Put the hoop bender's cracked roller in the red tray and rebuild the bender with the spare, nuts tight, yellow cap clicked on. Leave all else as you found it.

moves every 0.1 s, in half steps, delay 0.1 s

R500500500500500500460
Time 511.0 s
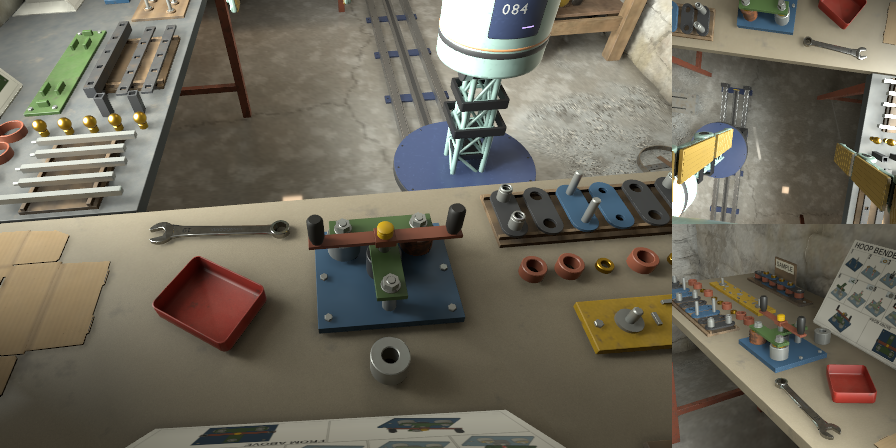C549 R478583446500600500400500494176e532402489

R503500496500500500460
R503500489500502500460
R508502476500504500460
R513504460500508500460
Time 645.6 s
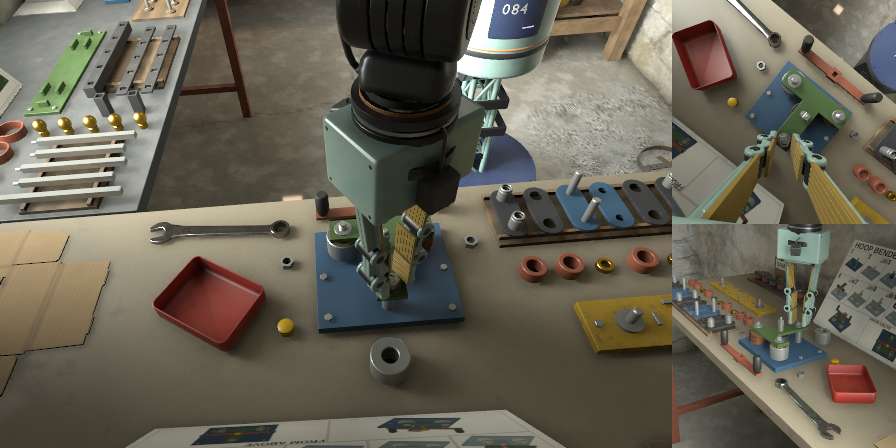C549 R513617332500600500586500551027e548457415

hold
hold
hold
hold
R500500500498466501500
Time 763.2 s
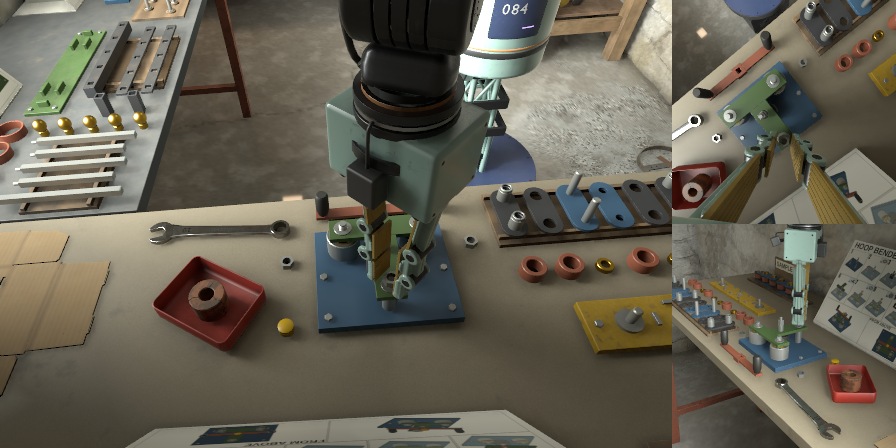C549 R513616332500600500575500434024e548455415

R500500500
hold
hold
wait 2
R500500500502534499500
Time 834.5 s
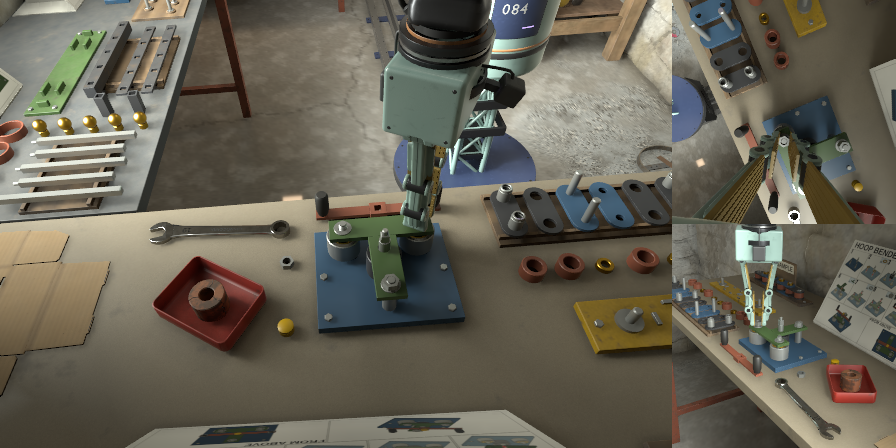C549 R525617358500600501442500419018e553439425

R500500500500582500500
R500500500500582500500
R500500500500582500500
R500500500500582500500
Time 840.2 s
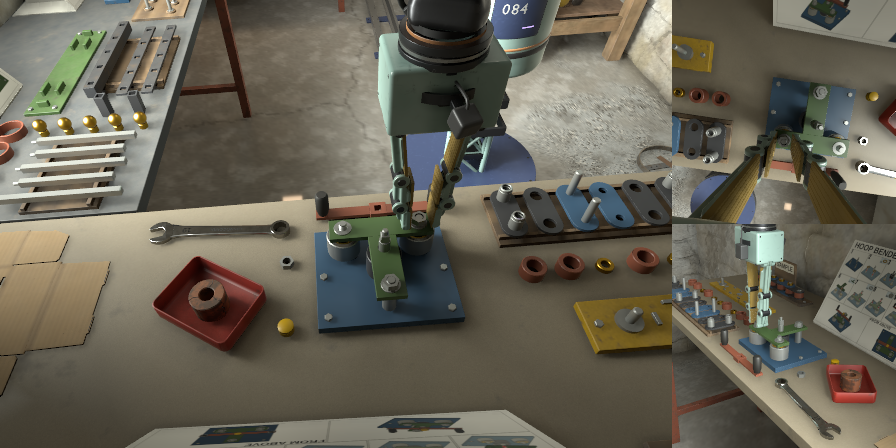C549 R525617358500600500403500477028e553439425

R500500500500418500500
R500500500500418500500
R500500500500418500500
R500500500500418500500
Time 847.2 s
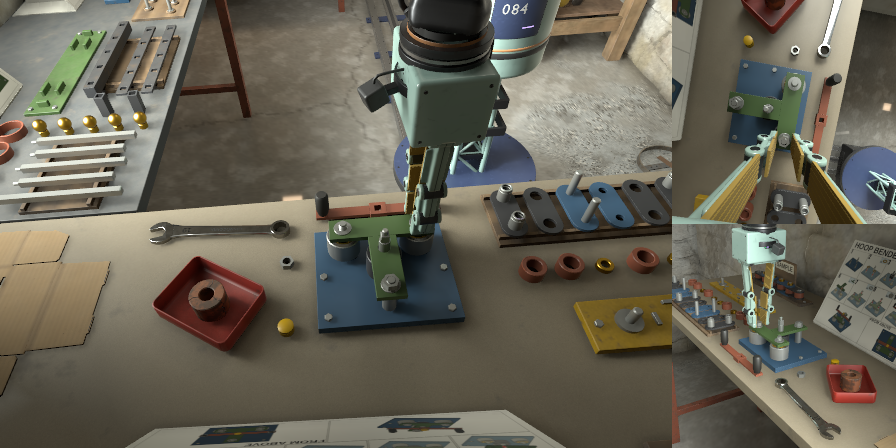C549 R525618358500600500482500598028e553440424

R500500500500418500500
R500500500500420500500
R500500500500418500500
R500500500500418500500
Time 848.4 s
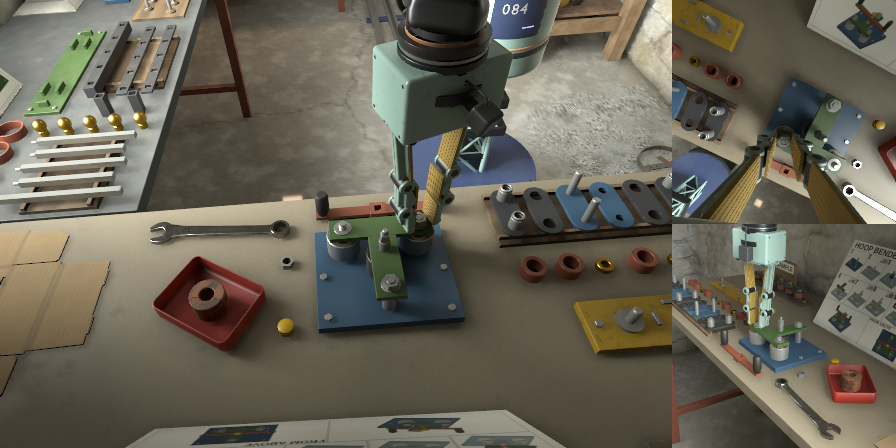C549 R525618358500600500414500449028e553440424

R500500500500418500500
R500500500500418500500
R500500500500420500500
R500500500500420500500
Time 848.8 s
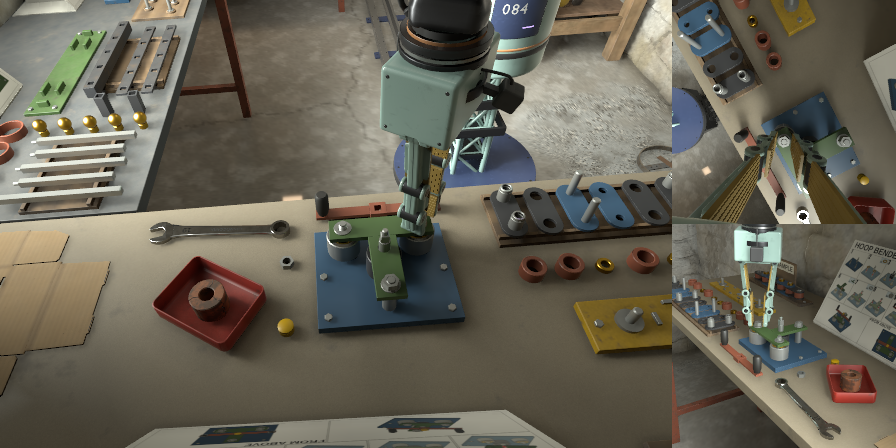C549 R525618358500600500453500412028e553440424

R500500500500418500500
R500500500500418500500
R500500500500428500472
R500500500500456500500
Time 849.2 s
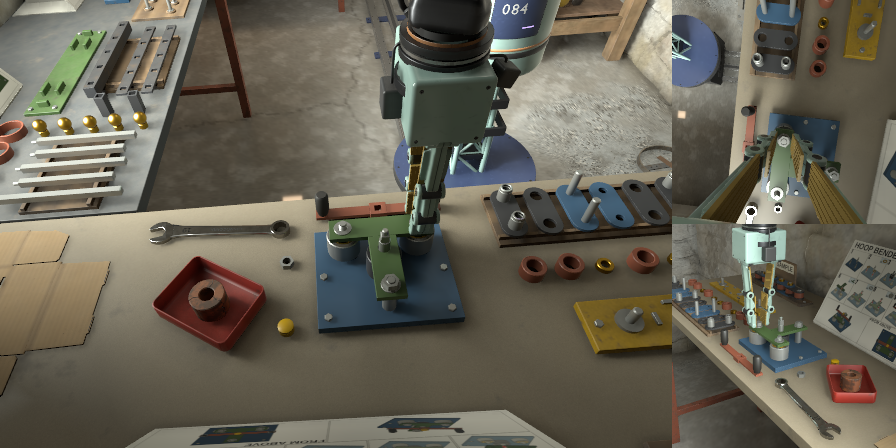C549 R525618358500600501513501401028e553440424

R500500500500484500500
R500500500
hold
hold
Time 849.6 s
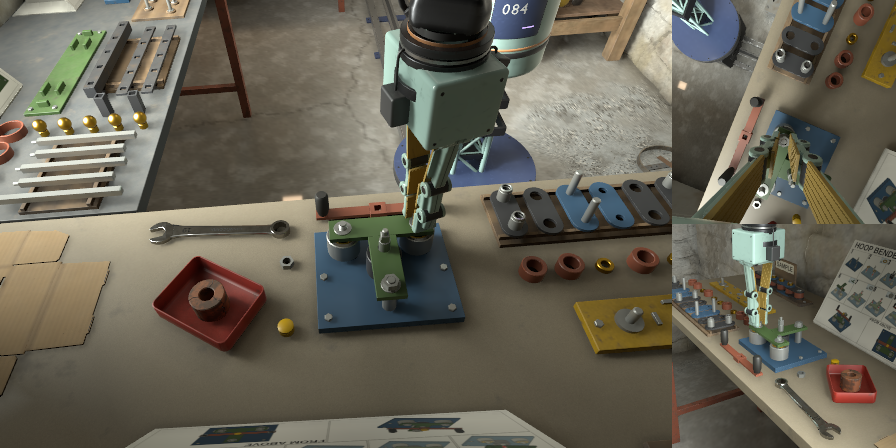C549 R525618358500600500532501405018e553440424

hold
hold
R500500500500534500500
R500500500500568500500
R500500500500582500500
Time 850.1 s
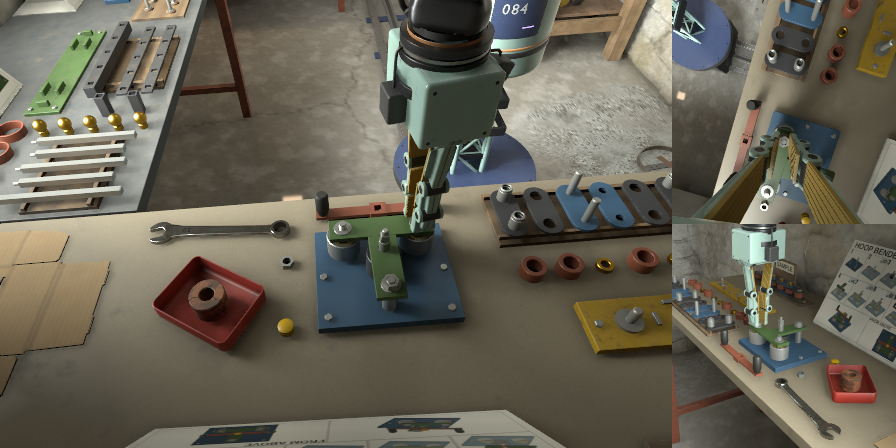C549 R525618358500600500515500401018e553440424

R500500500500582500500
R500500500500582500500
R500500500500582500500
R500500500500582500500
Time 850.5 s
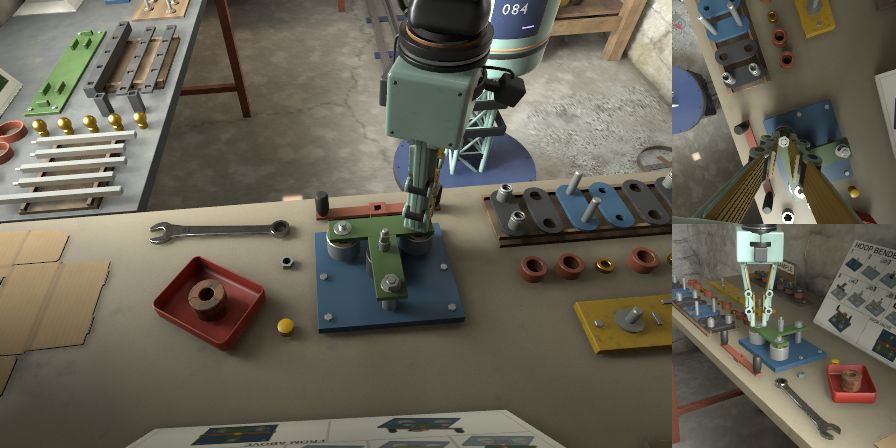C549 R525618358500600501455500411018e553440424

R500500500500582500500
R500500500500580500500
R500500500500582500500
R500500500500582500500
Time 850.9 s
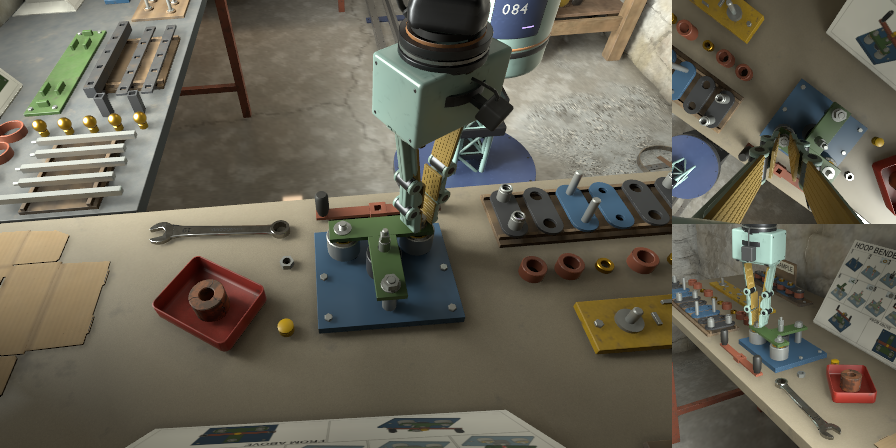C549 R525618358500600500412500453018e552440424

R500500500500582500500
R500500500500582500500
R500500500500582500500
R500500500500582500500
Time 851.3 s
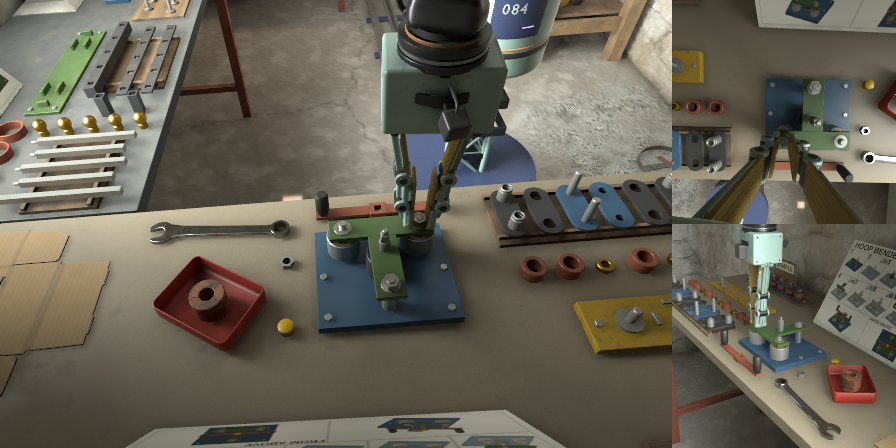C549 R525618358500600500401500513018e552440424

R500500500500582500500
R500498500500582500500
R500498500501582502500
R500498500501582502500
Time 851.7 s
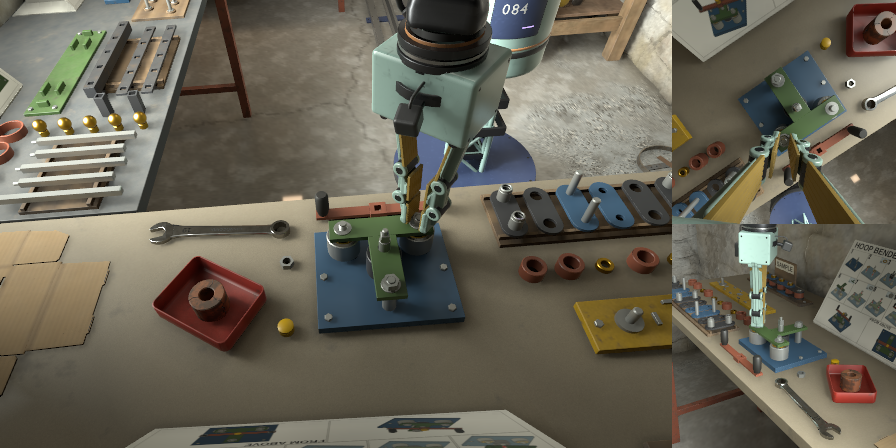C549 R525618358500600500427500568018e552440425

R500498500500582500500
R500498500500582500500
R500498500500580500500
R500498500500582500500
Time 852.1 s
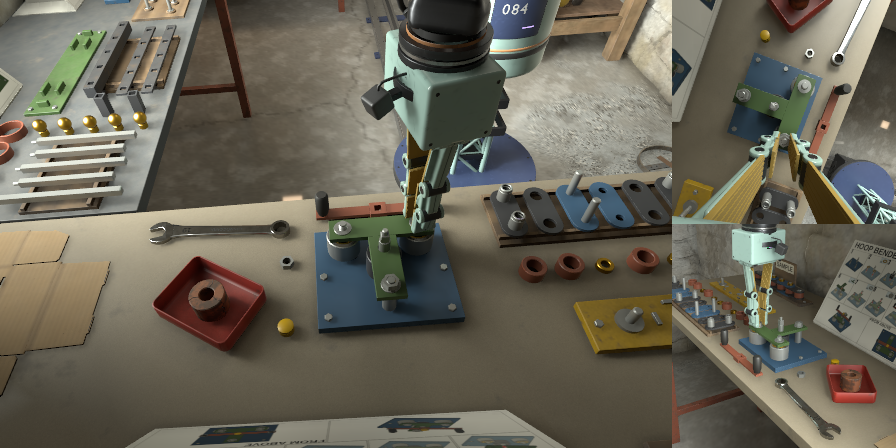C549 R525618358500600500479500598018e553440424

R500498500500582500500
R500498500500582500500
R500498500500582500500
R500498500500582500500
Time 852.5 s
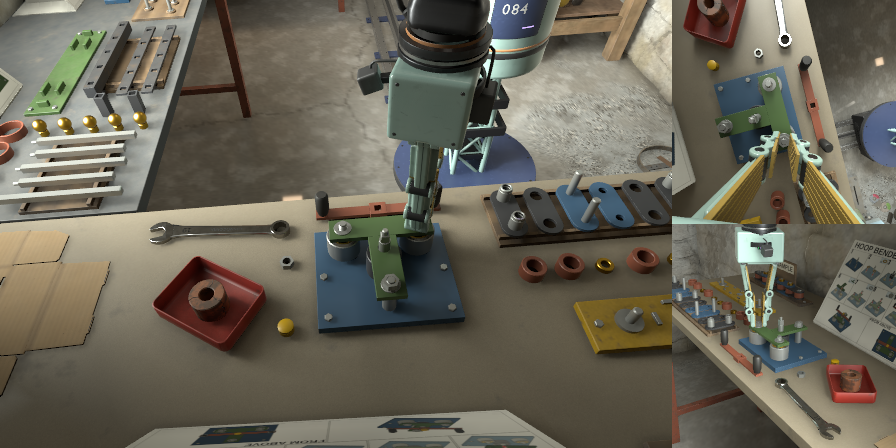C549 R525618358500600500547500588018e552440424

R500498500500582500500
R500498500500582500500
R500498500500582500500
R500498500500582500500
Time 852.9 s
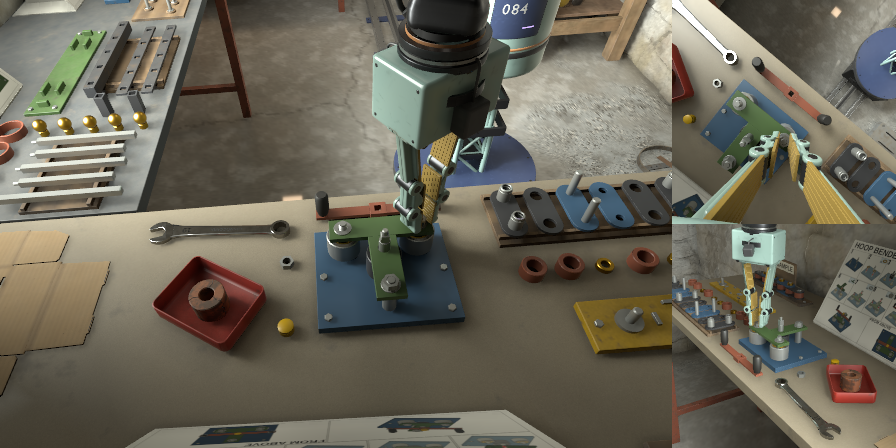C549 R525618358500600500586500551018e552440424

R500498500500584500500
R500498500500566500500
R500498500500532500500
hold
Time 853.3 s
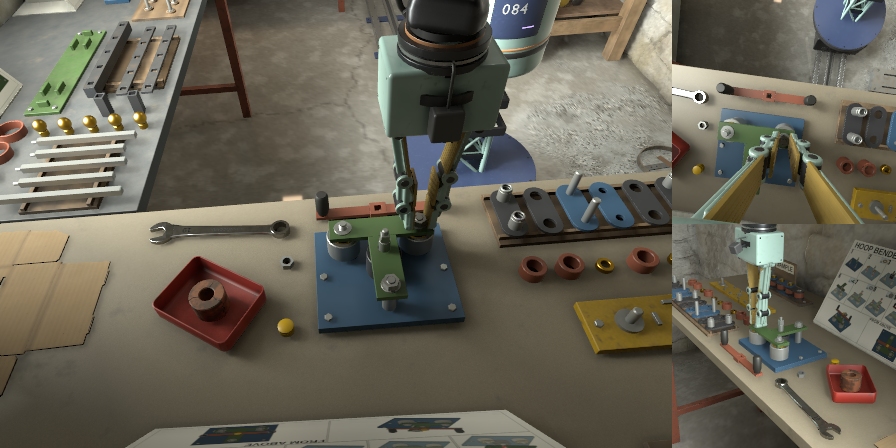C549 R525618358500600500600500504019e552440425

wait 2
R500498500500504500500
R500498500500504500510
R500498500500504500509
hold
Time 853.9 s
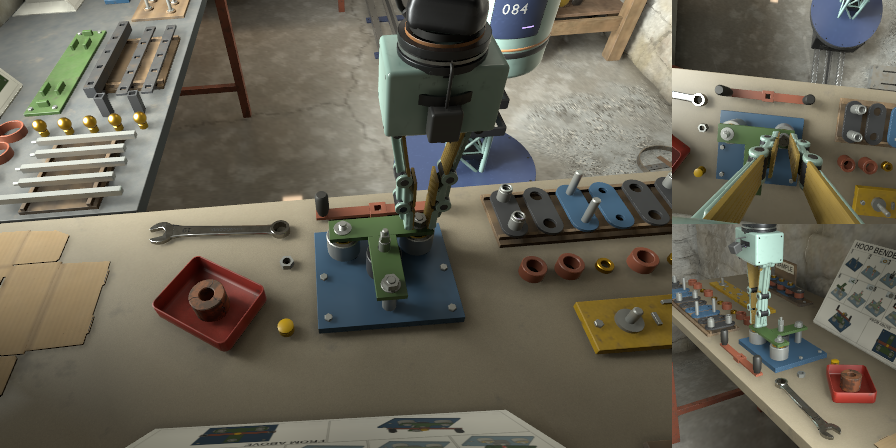C549 R525618358500600500600500503019e552440425

R500500500
R500498500
R500492500
R500476500501494502500
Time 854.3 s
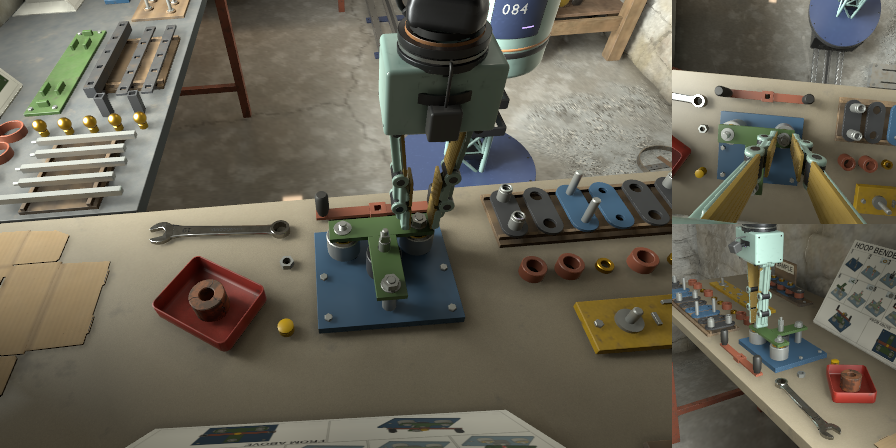C549 R525618358500600500600500502028e552440425

R497460499500484500500
R487452497500466500504
R470456498500444500500
R455470496502430499500
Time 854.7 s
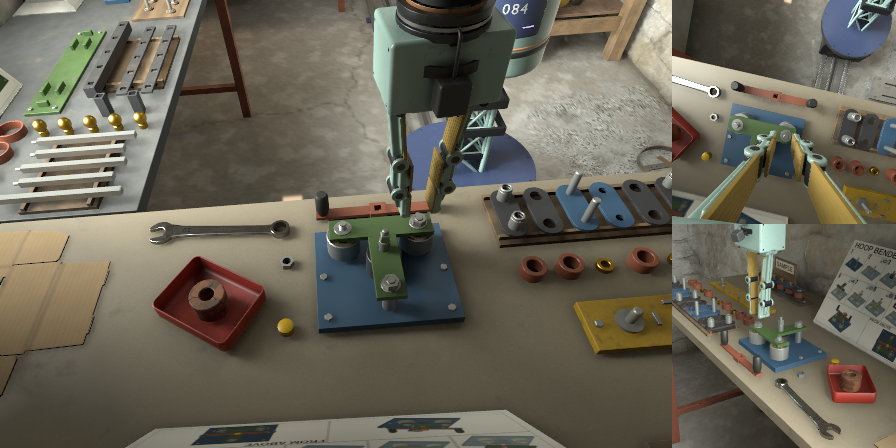C549 R523609358500600500598500520032e553435428

R445484494502426499500
R443498493500426500500
R444504495500426500500
R444506495500426500500
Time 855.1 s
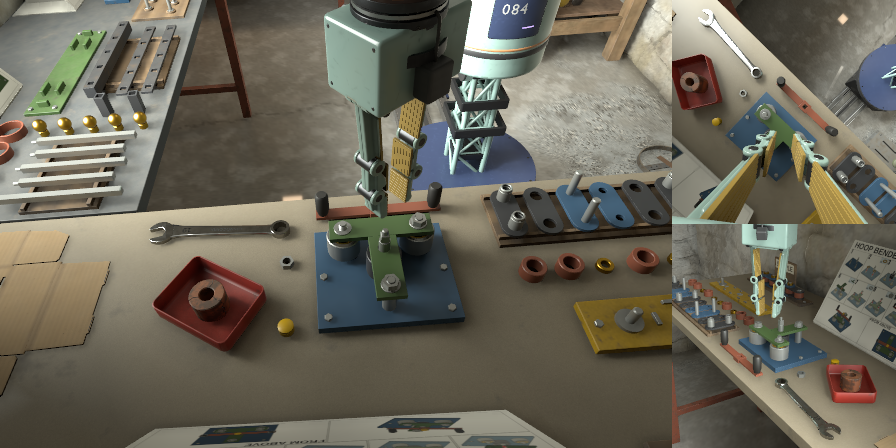C549 R512606356500600500572499569032e548436430

R445510494500426500500
R445512494499426503500
R444512495499426503500
R445514494498426501500
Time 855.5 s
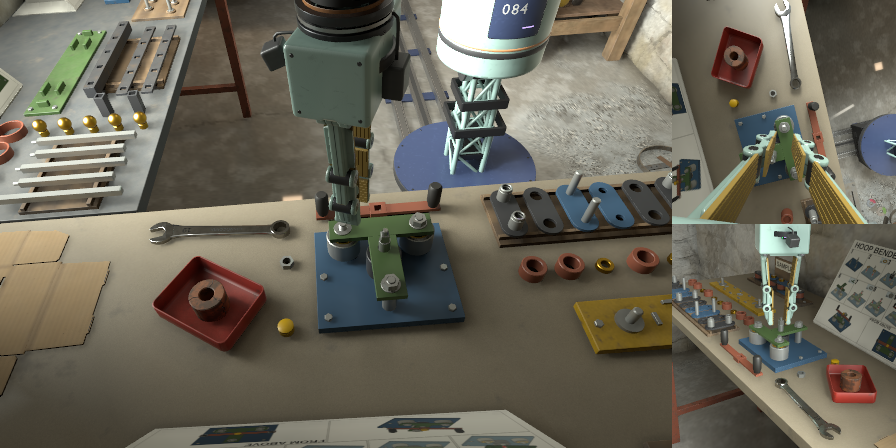C549 R500608355501600501525499597032e541441429

R443516493498426501500
R444516495498424501500
R445520494498422501500
R445522494498424501500
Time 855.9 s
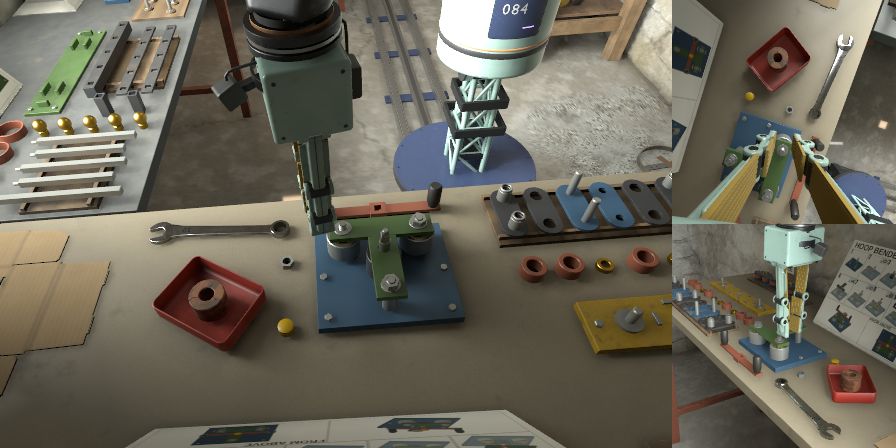C549 R488612354501600501469500595032e533447428

R448528495499424503500
R453536495497426504500
R465542498496434502500
R479542499498450501500
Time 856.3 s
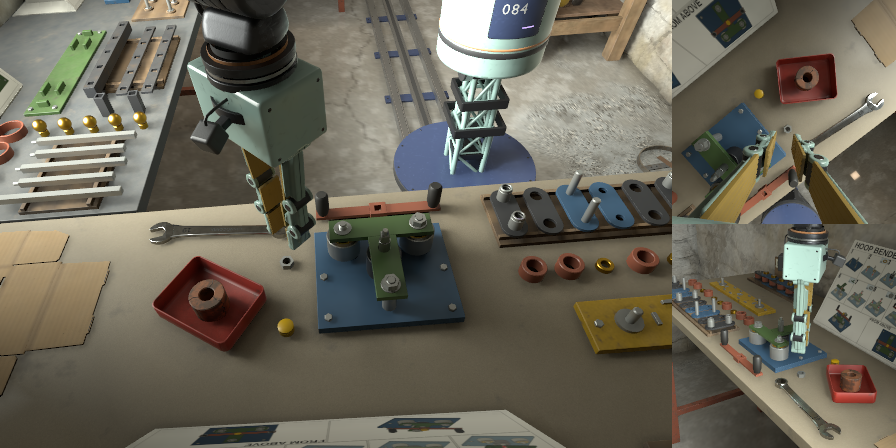C549 R478618353501600501423500564032e526455427

R490532498499472503500
R497520499499490503500
hold
hold
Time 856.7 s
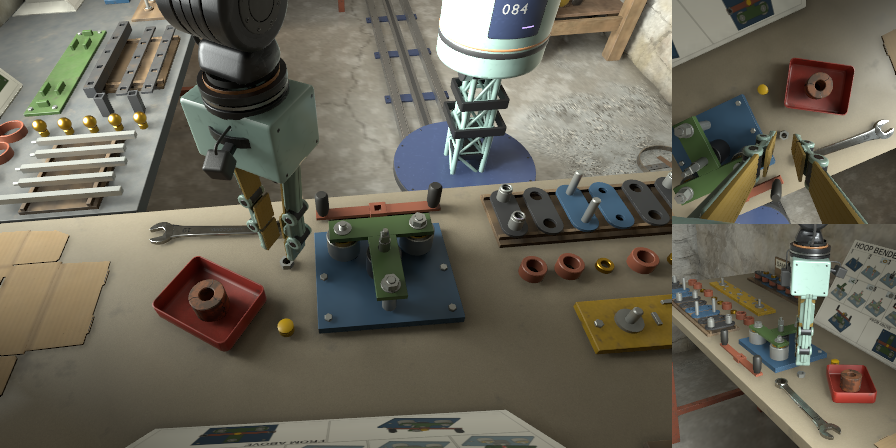C549 R476624352501600501412500548032e523460425

R500500500
hold
R500504500
R500514500
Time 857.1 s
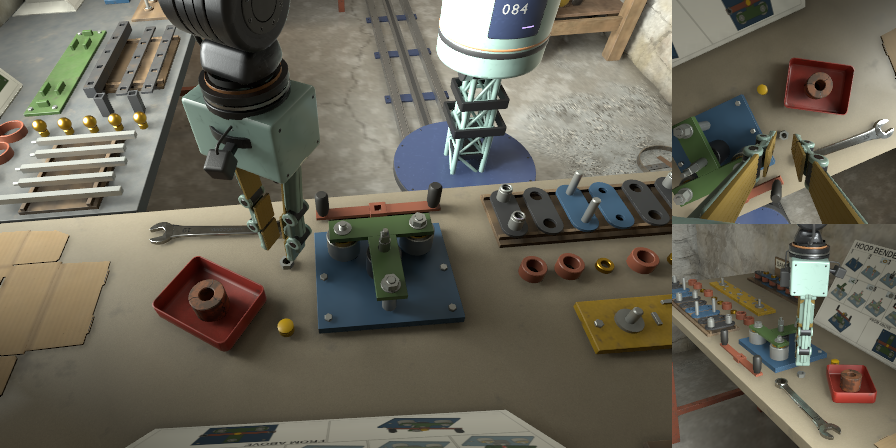C549 R476624352500600500413500549032e523460425

R500528500
R500540500
R500542500
R500534500
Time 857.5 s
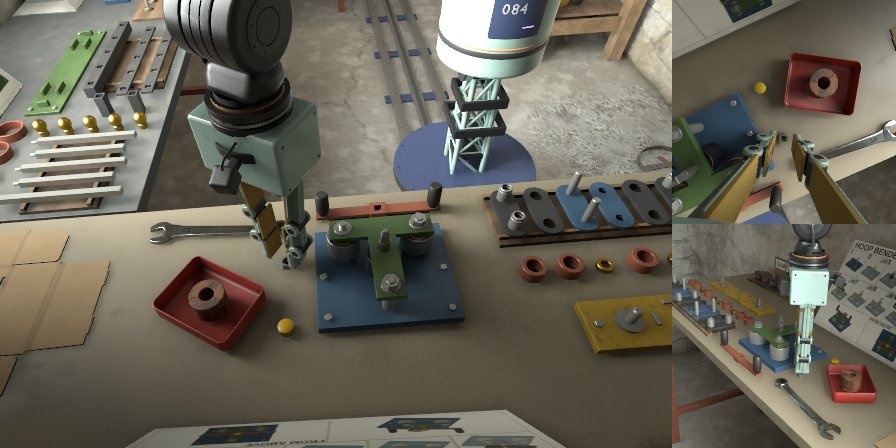C549 R476631353500600501413500549032e522464424

R500522500
hold
R500504500
hold
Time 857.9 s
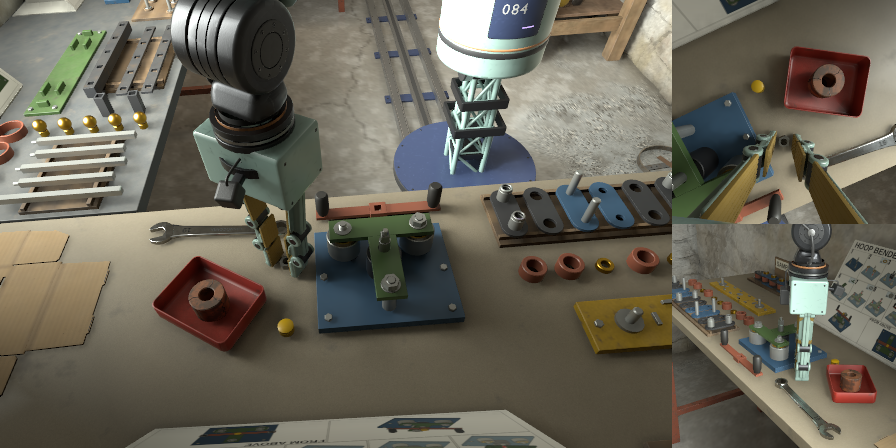C549 R476635352500600500413500549032e521467422

R500500500500500500468
hold
hold
hold
hold
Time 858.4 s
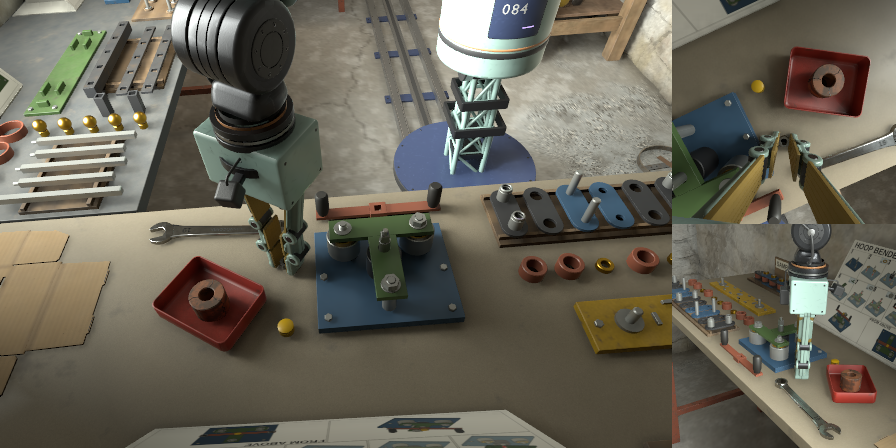C549 R476635352500600501413500549018e521467422

hold
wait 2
R500494500
R500484500500496500500
R501470502500480500500
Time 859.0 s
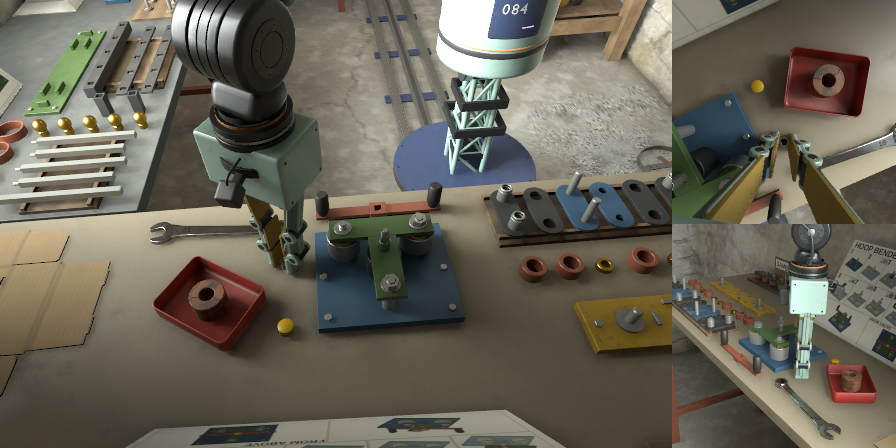C549 R476634352500600500413500549018e521467422

R503460501500462500500
R504458500500442500500
R509462500502426499500
R513470503502420499500
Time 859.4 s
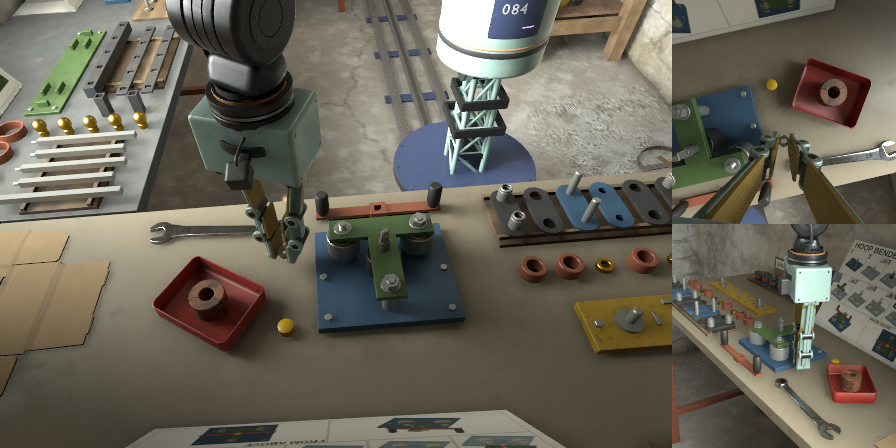C549 R476627353500600500403500524018e523461425

R515470503502418499500
R517470503500418500500
R519472502502418499500
R521472502502418499500
